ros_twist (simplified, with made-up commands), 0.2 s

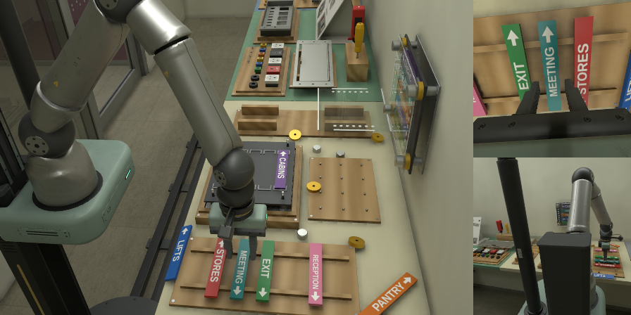R 473 -124 46, 0 -1 -100, -100 0 0, 39. Base. Camera 609 -786 786, -15 79 -59, 99 14 -7

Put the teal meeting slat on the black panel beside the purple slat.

twist: {linear: {x: 0.001, y: 0.000, z: -0.074}, angular: {x: 0.00, y: 0.00, z: 0.00}}
gripper: {position: 0.039}
cmd_vel: {linear: {x: 0.000, y: 0.000}, angular: {z: 0.00}}
